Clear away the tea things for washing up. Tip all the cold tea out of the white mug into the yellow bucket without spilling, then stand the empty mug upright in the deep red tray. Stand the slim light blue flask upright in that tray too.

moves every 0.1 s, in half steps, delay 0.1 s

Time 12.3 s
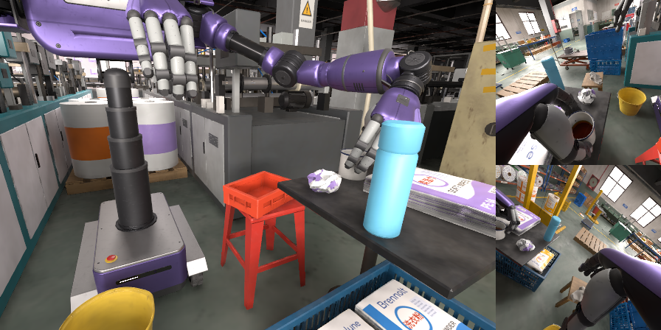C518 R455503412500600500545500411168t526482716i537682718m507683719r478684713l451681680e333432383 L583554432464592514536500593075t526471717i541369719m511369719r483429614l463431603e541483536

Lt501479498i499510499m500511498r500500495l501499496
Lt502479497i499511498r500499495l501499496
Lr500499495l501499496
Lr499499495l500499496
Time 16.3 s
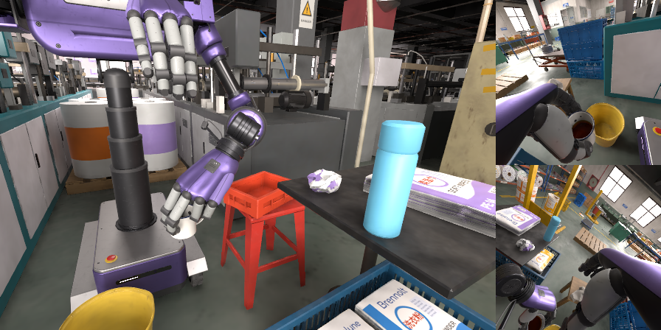C518 R455503412500600500545500411168t526482716i537682718m507683719r478684713l451681680e333432383 L447602420464592517539498592073t526469718i542370720m511370720r483425598l461427589e496538558

L414562466
L413562464
L416562465
L419558465
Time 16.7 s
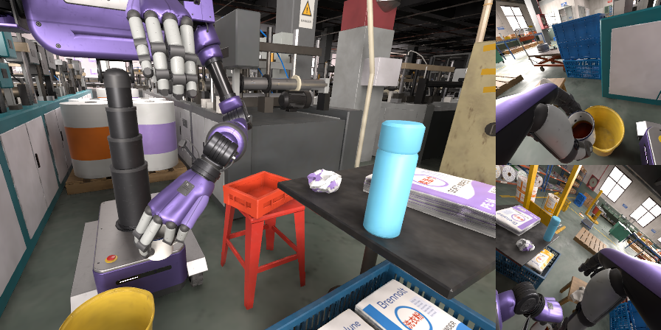C518 R455503412500600500545500411168t526482716i537682718m507683719r478684713l451681680e333432383 L430616412464592517539498592073t526469718i542370720m511370720r483425598l461427589e484543550

L424554469
L434546474
L447538478
L461526485
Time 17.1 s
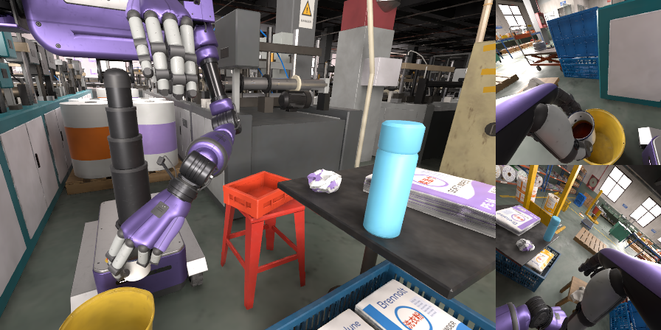C518 R454503412500600500545500411168t526482716i537682718m507683719r478684713l451681680e333432383 L412630405464592517540498592073t526469718i542370720m511370720r483425598l461427589e470545540

L472516490
L488506496
hold
hold
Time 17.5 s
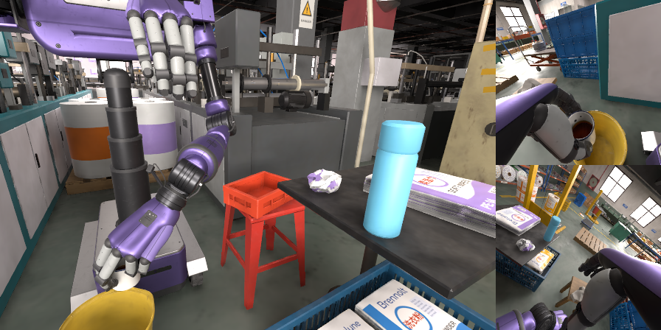C518 R454503412500600500545500411168t526482716i537682718m507683719r478684713l451681680e333432383 L408633402465592515539500592073t526469718i542370720m511370720r483425598l461427589e467546539

hold
hold
hold
hold
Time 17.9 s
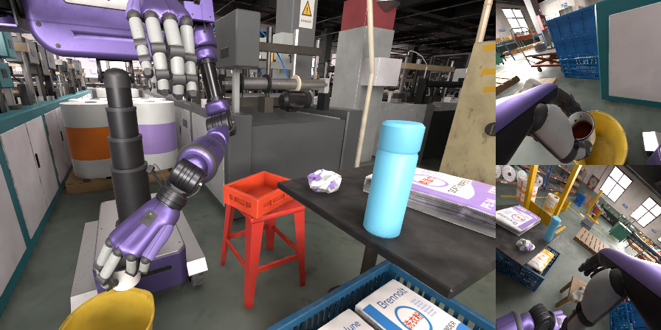C518 R454503412500600500545500411168t526482716i537682718m507683719r478684713l451681680e333432383 L408633403465593514538500592073t526469718i542370720m511370720r483425598l461427589e467546540

hold
hold
L498496497498502494500
L497496495496504486500
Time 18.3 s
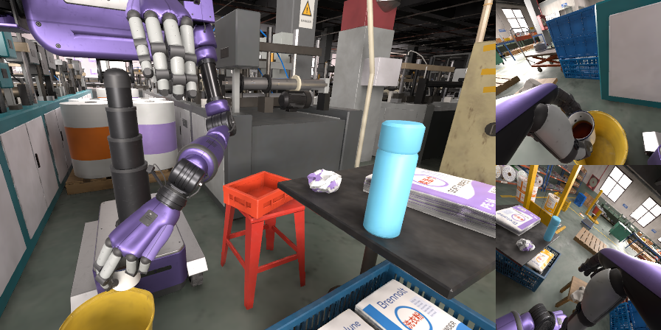C518 R455503412500600500545500411168t526482716i537682718m507683719r478684713l451681680e333432383 L408633402465593514538500592073t526469718i542370720m511370720r483425598l461427589e467546540

L494496492491508479500
L492498491487508473500
L491498489486508471500
L489498491484510470500
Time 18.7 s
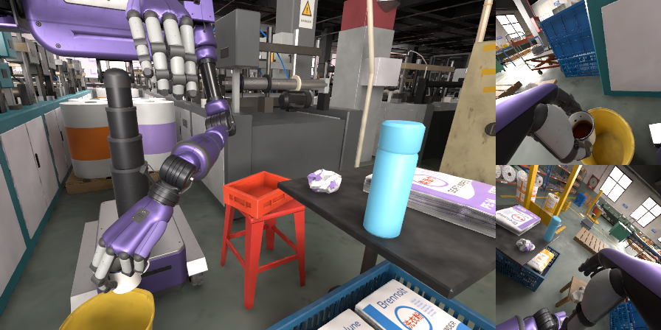C518 R455503412500600500545500411168t526482716i537682718m507683719r478684713l451681680e333432383 L408634400481598509542500591073t526469718i542370720m511370720r483425598l461427589e466547540

L491498489484510470500
L486498490484510470500
L486496490483510471500
L483496490483512471500
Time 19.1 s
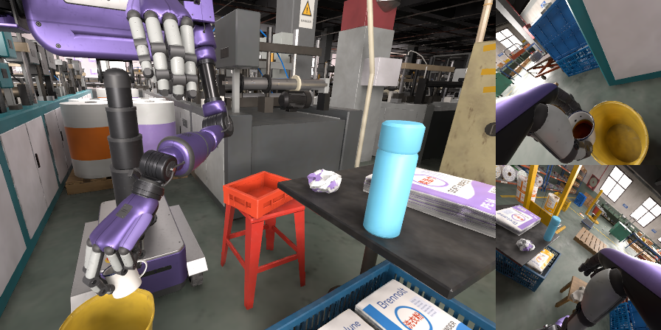C518 R455503412500600500545500411168t526482716i537682718m507683719r478684713l451681680e333432383 L407634397503600498548500588073t526469718i542370720m511370720r483425598l461427589e462548540

L486496493483512471500
L485496496481510472500
L486496500481510472500
L485496503481510472500
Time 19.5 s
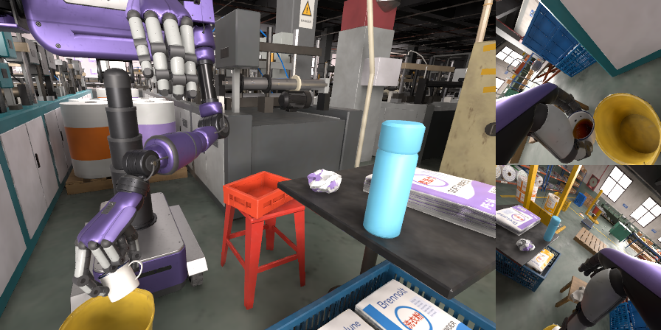C518 R454503412500600500545500411168t526482716i537682718m507683719r478684713l451681680e333432383 L406634394524596485554500584073t527469718i542370720m511370720r483425598l461427589e456550543

L483494504481510472500
L484496506480510470500
L484496506478512471500
L484500508478512471500
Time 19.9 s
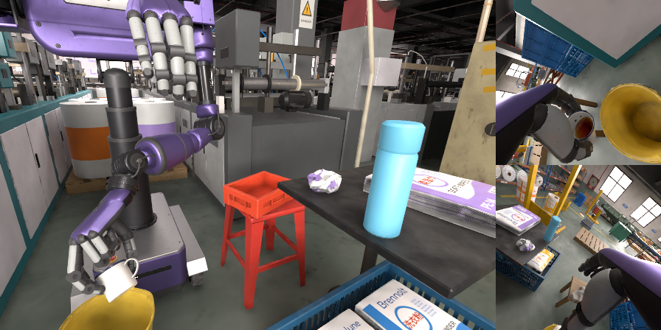C518 R455503412500600500545500411168t526482716i537682718m507683719r478684713l451681680e333432383 L404632393541586469559500580073t527469718i542370720m511370720r483425598l461427589e450552549

L484500508479510473500
L484500508479510473500
L484500508478510474500
L484502508477510472500
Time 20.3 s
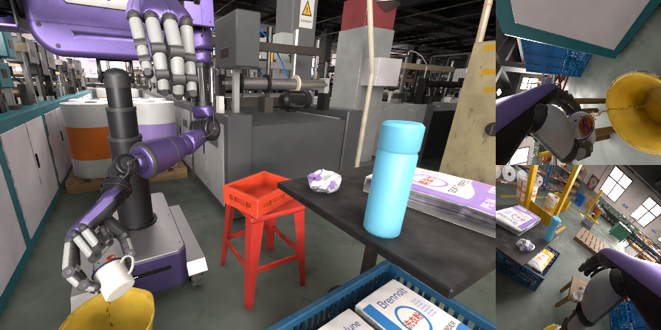C518 R454503412500600500545500411168t526482716i537682718m507683719r478684713l451681680e333432383 L403631393554571454565500576073t527469718i542370720m511370720r483425598l461427589e443554556

L483502511477510472500
L484502513477510472500
L486502514476512475500
L484504516476512475500
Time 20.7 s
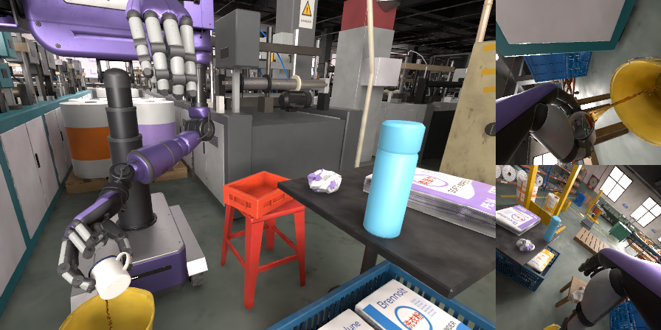C518 R454503412500600500545500411168t526482716i537682718m507683719r478684713l451681680e333432383 L400630393562551440570501572073t527469718i542370720m511370720r483425598l461427589e436555563

L488504515476510475500
L487506513478510474500
L490506514478510474500
L491506511476510475500t500480497i499511498r499499499
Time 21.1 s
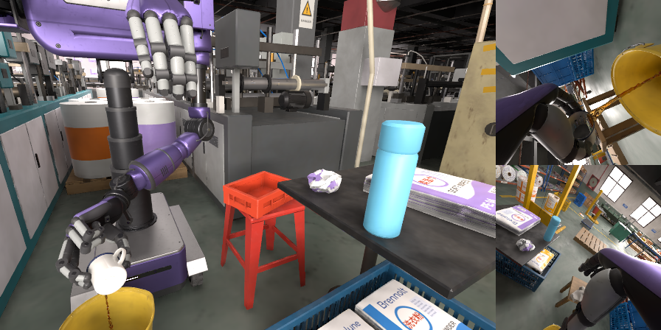C518 R454503412500600500545500411168t526482716i537682718m507683719r478684713l451681680e333432383 L397629395564527428575501566073t527469718i542370720m511370720r483425598l461427589e439555561

L493508512478508478500
L495508511479508480500
L496506508484506484500
L498504504492502488500
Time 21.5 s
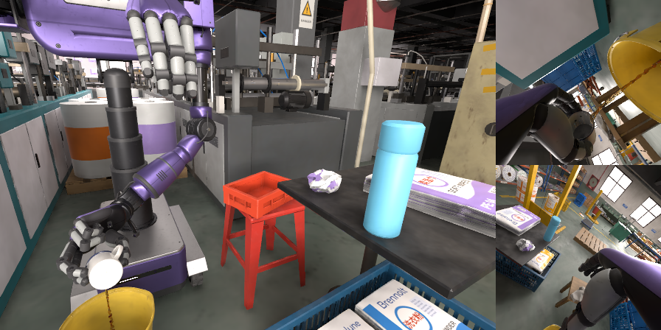C518 R454503412500600500545500411168t526482716i537682718m507683719r478684713l451681680e333432383 L395629397561504421579502561073t527470718i542370719m511370719r482425598l461427589e440554553

L500500500498500494500
hold
hold
hold
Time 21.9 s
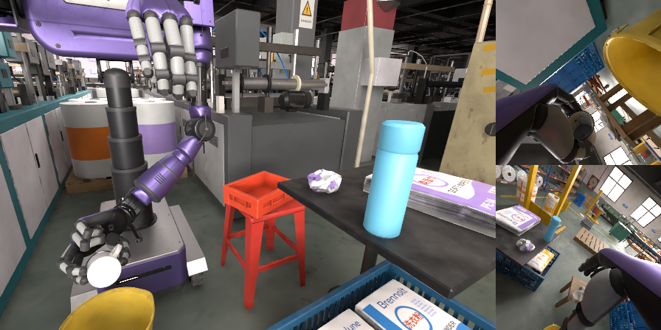C518 R455503412500600500545500411168t526482716i537682718m507683719r478684713l451681680e333432383 L395629397560499420580501560073t527470718i542370719m511370719r482425598l461427589e440554552

hold
hold
hold
hold
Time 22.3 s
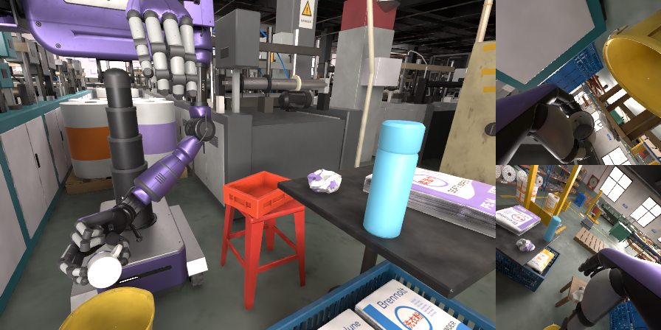C518 R455503412500600500545500411168t526482716i537682718m507683719r478684713l451681680e333432383 L395629397560500420580500560073t527470718i542370719m511370719r482425598l461427589e440554552

hold
hold
hold
hold
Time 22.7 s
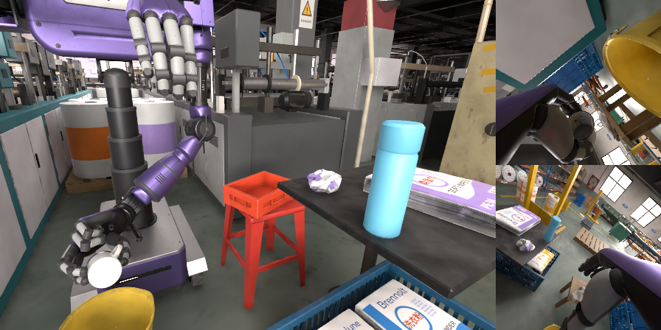C518 R455503412500600500545500411168t526482716i537682718m507683719r478684713l451681680e333432383 L395629397560500420580500560073t527470718i542370719m511370719r482425598l461427589e440554552

hold
hold
hold
hold
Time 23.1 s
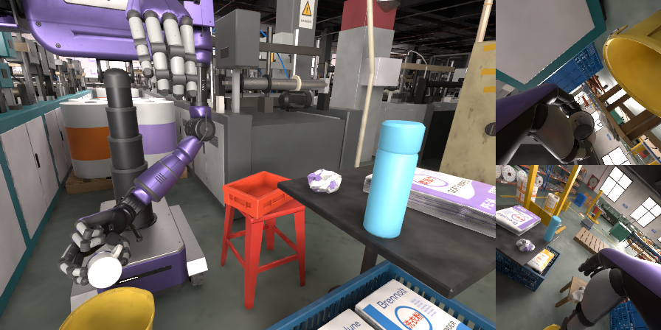C518 R455503412500600500545500411168t526482716i537682718m507683719r478684713l451681680e333432383 L395629397560500420580500560073t527470718i542370719m511370719r482425598l461427589e440554552

hold
hold
hold
Lt499480497
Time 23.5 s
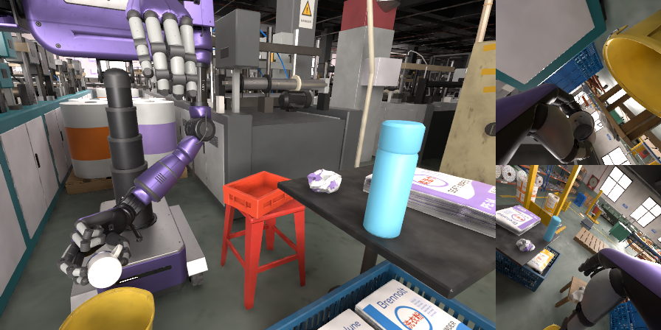C518 R455503412500600500545500411168t526482716i537682718m507683719r478684713l451681680e333432383 L395629397560500420580500560073t527470718i542370719m511370719r482425598l461427589e440554552

hold
hold
hold
hold
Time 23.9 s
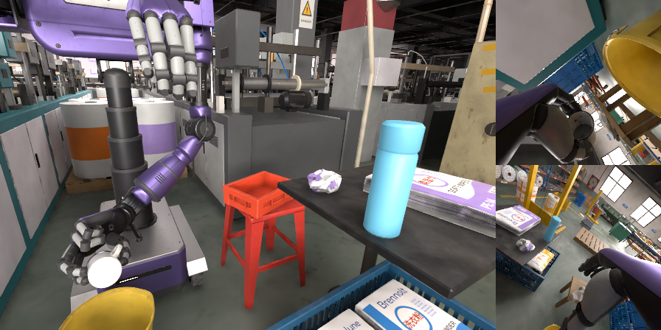C518 R455503412500600500545500411168t526482716i537682718m507683719r478684713l451681680e333432383 L395629397560500420580500560073t526470718i542371719m511370719r482425598l461427589e440554552

hold
hold
hold
hold
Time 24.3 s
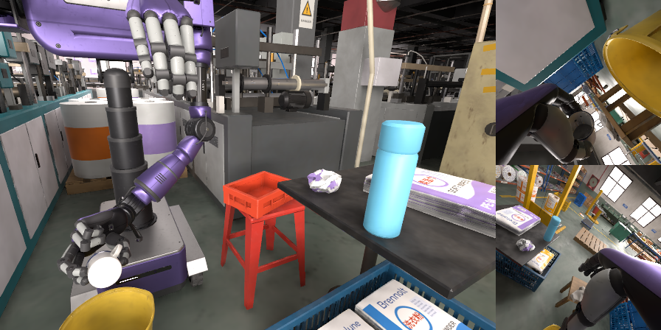C518 R455503412500600500545500411168t526482716i537682718m507683719r478684713l451681680e333432383 L395629397560500420580500560073t526470718i542371719m511370719r482425598l461427589e440554552

hold
hold
hold
hold
